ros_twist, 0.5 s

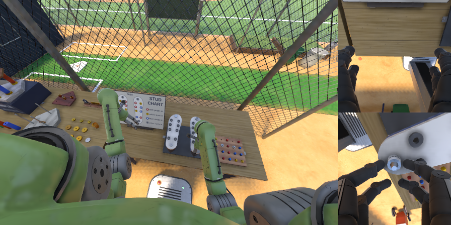R 350 -142 194, -4 -13 -99, 95 -30 0, 28, tips 19 -23 146, 18 21 146, -18 14 144, -18 -14 144. L 397 351 286, 0 0 -100, 0 -100 0, 126, tips 18 74 147, 18 -74 147, -18 -74 147, -18 74 147. Base. Camera 103 13 923, 56 10 -82, 18 -98 0

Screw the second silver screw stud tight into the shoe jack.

right_twist: {linear: {x: 0.030, y: 0.007, z: 0.001}, angular: {x: 0.00, y: 0.01, z: 1.94}}
right_gripper: {position: 0.028}
right_thumb: {thumb_x: 0.000, thumb_y: 0.004, thumb_z: 0.002}
right_index: {index_x: 0.000, index_y: 0.000, index_z: 0.000}
right_middle: {middle_x: 0.000, middle_y: 0.005, middle_z: 0.002}
right_ring: {ring_x: 0.000, ring_y: -0.006, ring_z: 0.002}
left_twist: {linear: {x: 0.000, y: 0.000, z: 0.000}, angular: {x: 0.00, y: 0.00, z: 0.00}}
left_gripper: {position: 0.126}
left_thumb: {thumb_x: 0.000, thumb_y: 0.000, thumb_z: 0.000}
left_index: {index_x: 0.000, index_y: 0.000, index_z: 0.000}
left_middle: {middle_x: 0.000, middle_y: 0.000, middle_z: 0.000}
left_ring: {ring_x: 0.000, ring_y: 0.000, ring_z: 0.000}
cmd_vel: {linear: {x: 0.000, y: 0.000}, angular: {z: 0.000}}
